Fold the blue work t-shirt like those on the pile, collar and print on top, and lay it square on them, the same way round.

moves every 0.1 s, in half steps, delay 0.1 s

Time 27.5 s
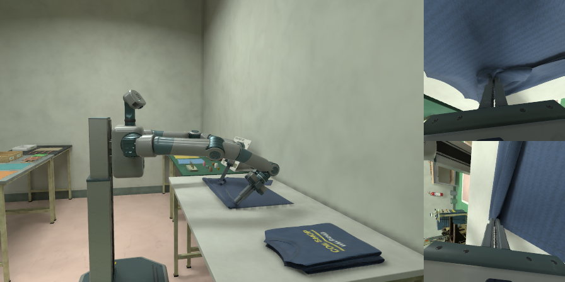C506 R533622624427566480563576517004e504547618 L517623753455589505488500401005e467549775

hold
hold
R496498500
hold
hold
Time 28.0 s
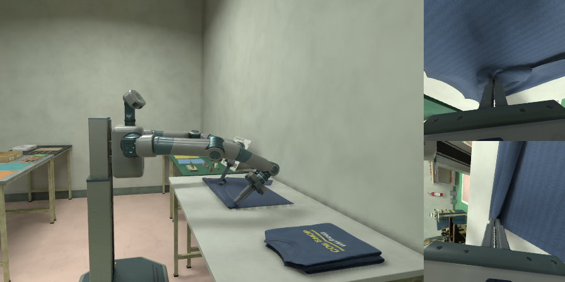C506 R534622624427566480563575517004e504548619 L517623753455589506488500401005e467549774

hold
R496496500500500500510
R496496500500500500507 L498500500500500500505
L498502500
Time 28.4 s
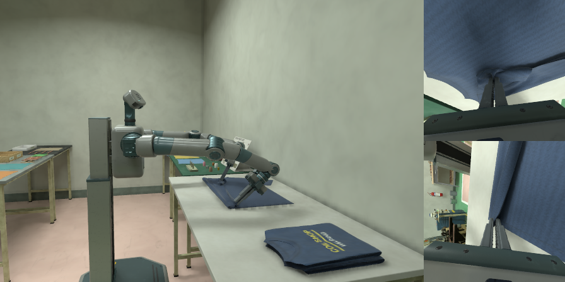C506 R534622624427566480563575517014e504548619 L517623753455589506488500401005e467549774

R494496500500500498505 L500504500500500500505
hold
R494494500502500496506 L500504500500500500504
R494496500
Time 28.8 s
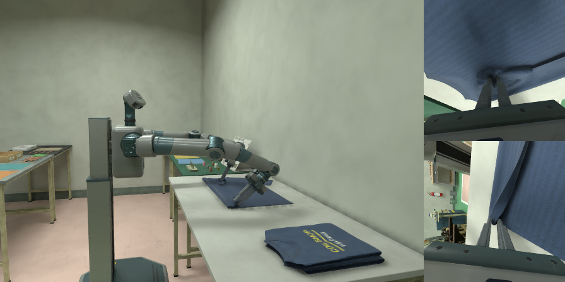C506 R534622624428566480564575517016e504547618 L518623753455589505488500401014e467549774

R494496500500500496500e499502488 L498504500
L498502502
hold
hold
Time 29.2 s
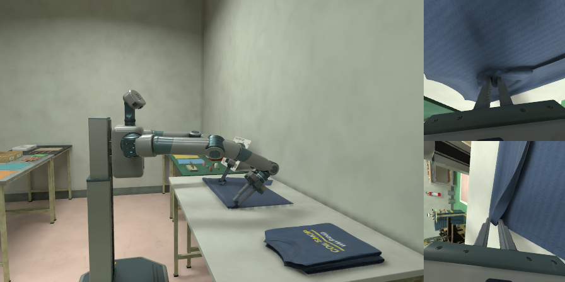C506 R533622624429567481565574518022e504545615 L518624753455589505488500401018e467550773

hold
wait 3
R494496502 L494496500
hold
hold
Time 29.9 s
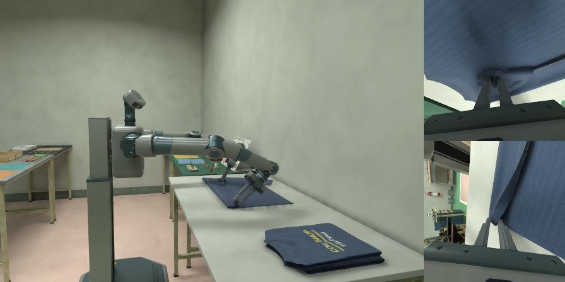C506 R533622624429567480565574517022e504545615 L518624753455589506488500401018e467550773

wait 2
R494498500
R498498500502500498500 L498500500
R502498502502500494500 L498502500500502498500
R508496504503500490500 L498504498498502496500
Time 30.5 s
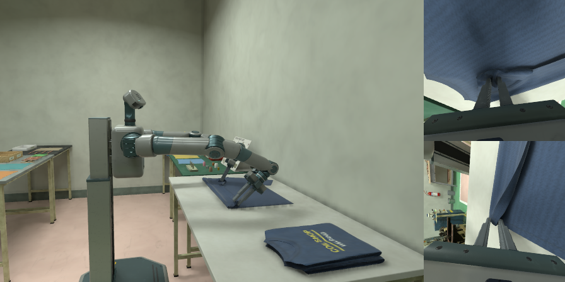C506 R533622624429568481565574518022e504545615 L518624753455589505488500401018e467550773

R512496505503500488500e498502492 L500504498498502494500
R516496507503500486500e497500490 L502504498498502494500
R518498507505500484500e499500488 L506502498498504492500
R520498507505500482500e499496486 L512502497499504490500
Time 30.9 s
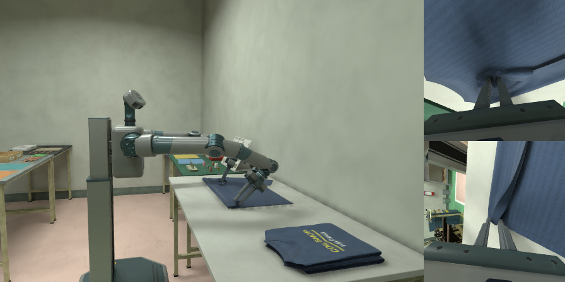C506 R536621625434573482570569519022e503542611 L519625752457590506487500401018e467549774

R522498507505500480500e497494482 L516502497499502488500
R526496507505502478500 L524500495499502486500
R526496509505500478500 L528498496497502484500
R526496507505500478500 L532500496497502484500
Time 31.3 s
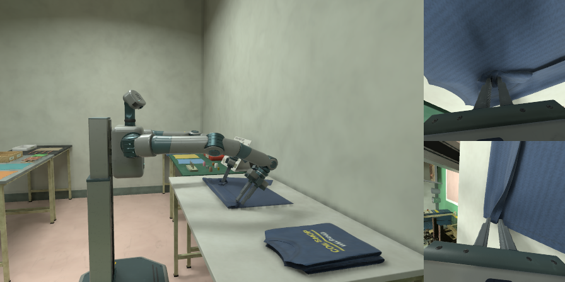C506 R539622626440579484576562521022e503541608 L521626752462592506486500401018e466549775

R526496507507500478500 L534500496497502484500
R526494509507500478503 L534500496497502484500
R526492509507500478500 L532500494497502484500
R526492509505500480500 L530500494497502484500
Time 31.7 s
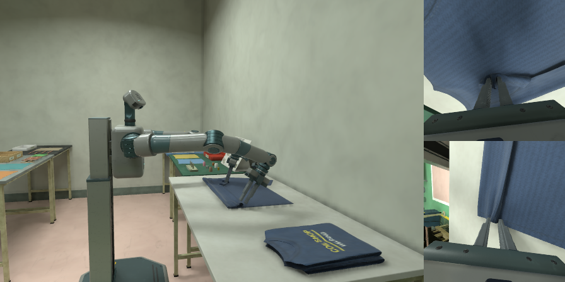C506 R544621627451586487583551523025e502536603 L528626751471596504484500401018e466549775

R524492509505500480500 L530500494497502484500
R524492507505500482500e495496486 L528500496497502484500
R520492507505500482500e497502480 L528498498499502484500
R518492505505502484500 L524498497499500486500
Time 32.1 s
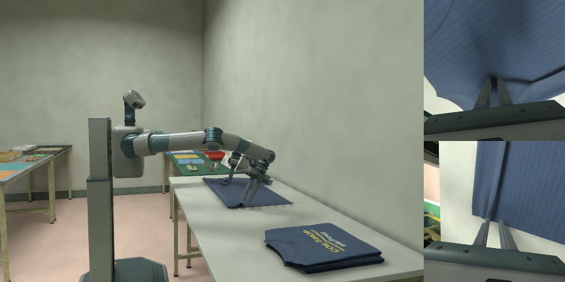C506 R549620628460591489588541524025e501533600 L533626750479598503483500401018e466549776

R514494507503500486500 L522498497499500488500
R512494505503500488500 L514500497499500490500
L508500498
hold
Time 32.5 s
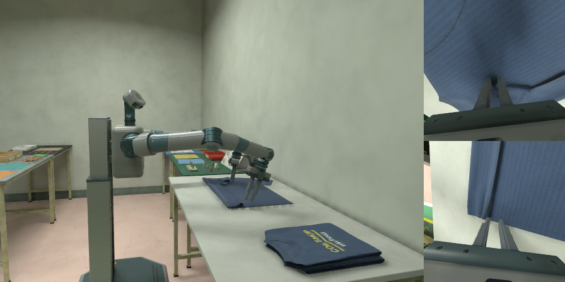C506 R551620629467594491591534525025e500532597 L537626749486599503483500401018e466548776

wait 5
R498498502
hold
hold
hold
L496488502500500500497
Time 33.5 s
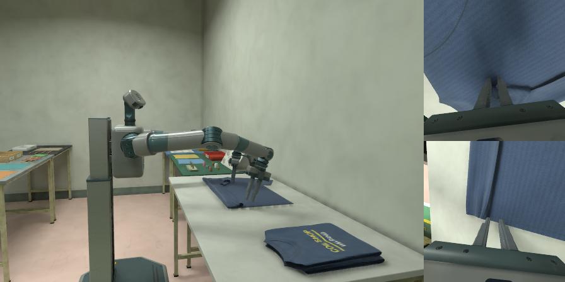C506 R552620629468594491591533525025e500532597 L537626749487599503483500401018e466548776

L496478502
L496470502498500498500
L496468502498498496496
L496468502e498480504
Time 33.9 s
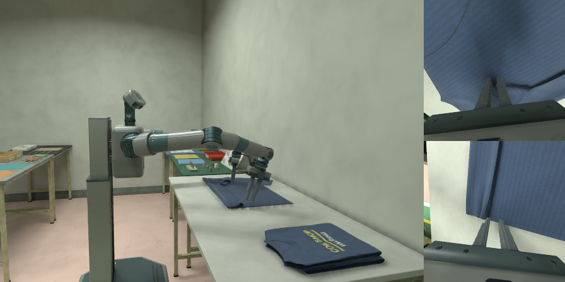C506 R552620629468594491591533525025e500532597 L537624749487599503483500401015e466547777

L498468502
L498470502500498496500
L494474502
L484480503498498496500
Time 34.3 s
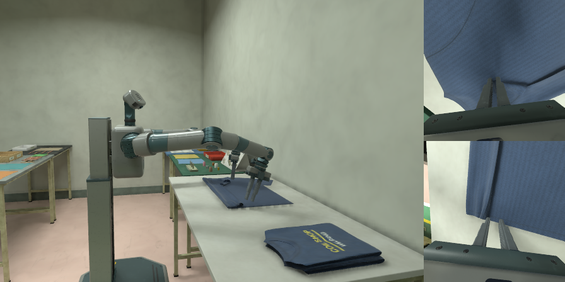C506 R552620629468594491591533525025e500532597 L537619749489599502484500401011e465543779

L472482504498496494503
L452486505498496494500
L434488504498496494497
L424492504498496494500
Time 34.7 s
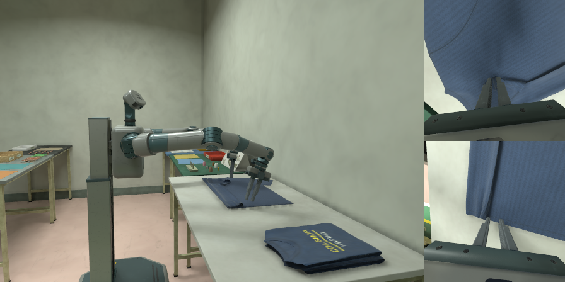C506 R552620629468594491591533525025e500532597 L534617750492600502486500401014e462541785

L422496504498496494500
L426504504498496494500e458494564
L430512502498494494500
L438522503498494494500
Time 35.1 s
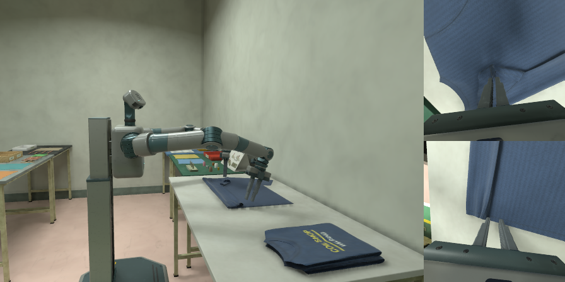C506 R552620629468594491591533525025e500532597 L522616750496600501488501401008e455539797

L446530501498494494500
L462534502
L480536501498498496500
L492536500
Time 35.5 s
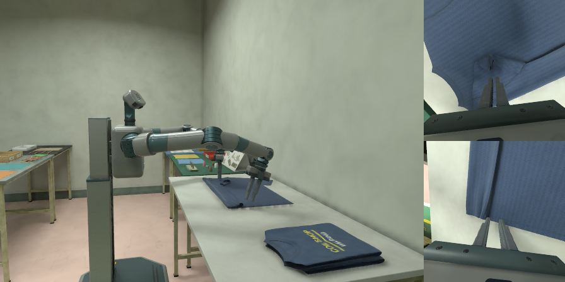C506 R552620629468594491591533525025e500532597 L513621751500600500491500400008e449541805

L498534500
L504526500
L508514500
L516506499
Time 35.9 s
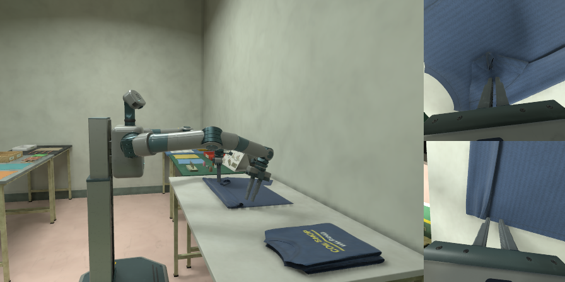C506 R552620629468594491591533525025e500532597 L514626751500600500491500400008e449544805

L524502497
L534500498
L540498496
L546498497
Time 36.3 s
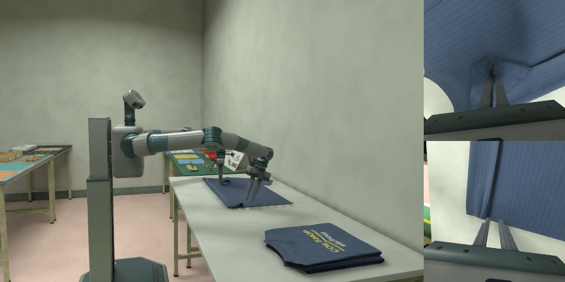C506 R552620629468594491591533525025e500532597 L517627750500600500491500400008e451545803

L550498495500500500497e530506456
L550498495e531502454
L550498495
L546496497500500498508
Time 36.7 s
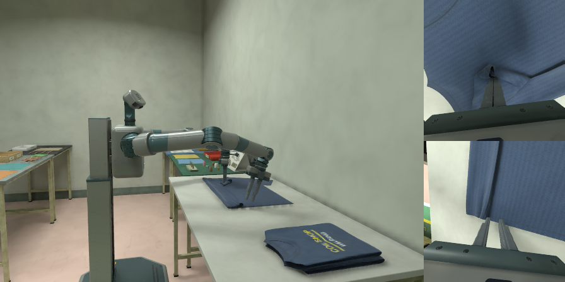C506 R552620629468594491591533525025e500532597 L525627750499600500491500400000e455546797

L544496496
L540498498
L538498496
L536498498
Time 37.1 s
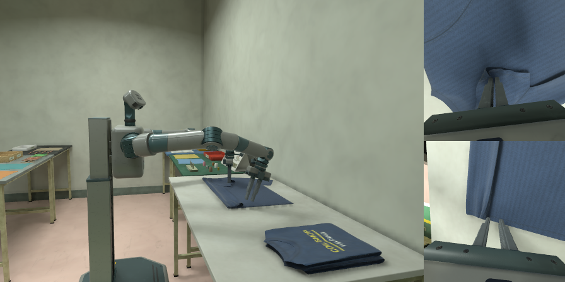C506 R552620629468594491591533525025e500532597 L533627749500600500491500400006e460546790

L536498496
L536498498
L534498498
L532498498
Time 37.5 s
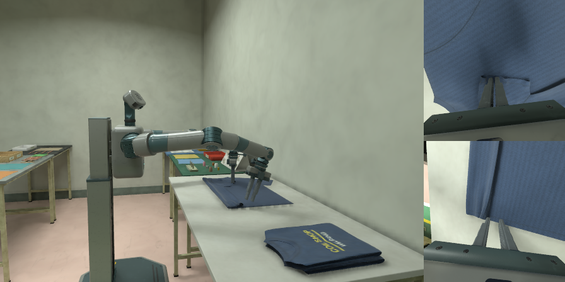C506 R552620629468594491591533525025e500532597 L539627748500600500491500400006e463548784

L530498498
L528498498
L528498498
L526498499
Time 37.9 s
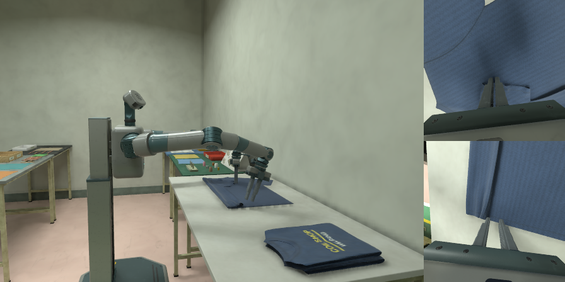C506 R552620629468594491591533525025e500532597 L545627748500600500491500400006e465549778

L524498499
L522498499
L518496499
L512496499
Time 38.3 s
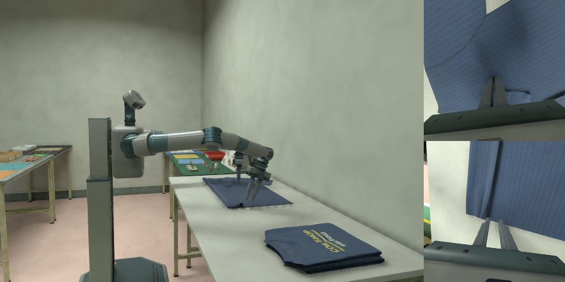C506 R552620629468594491591533525025e500532597 L549627747500600500491500400006e468550772

hold
hold
hold
hold
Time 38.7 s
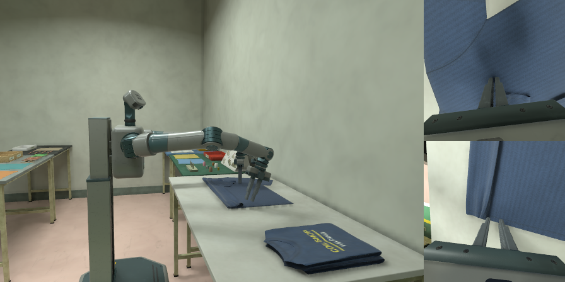C506 R552620629468594491591533525025e500532597 L550627747500600500491500400006e468550770

R500494502500500496503 L496484504500502494505
R502490500502500492505 L496468506499504490510
R504486500503500488500 L496452508499506484500
R506482500505502484503 L495444510497508482506e477464557
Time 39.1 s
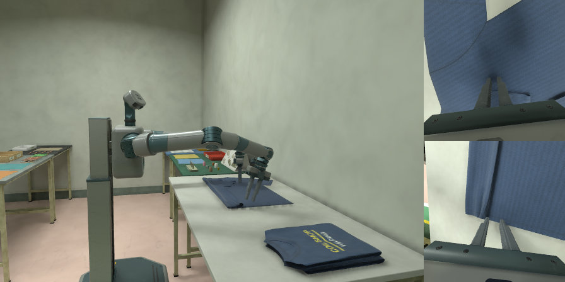C506 R553619629471595492592530525030e499531595 L551623748504600500489500401016e466547775

R508482500505500482500 L494446508495512480500
R510480501505500480503 L496450508495512478506
R512478501505500480500 L496456506493514476500
R512478501505500478503 L496460508493512474506
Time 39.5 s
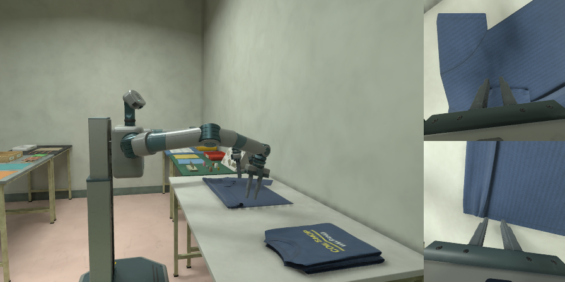C506 R554617629481598495595520526036e497527589 L550616749516599497483500401028e461542786

R512476501505500478500 L498462508493512474500
R510478501505500478503 L498468506493512476505
R510478501505500480500 L500474506493514476500
R510480501505500482500 L502480504493512478503
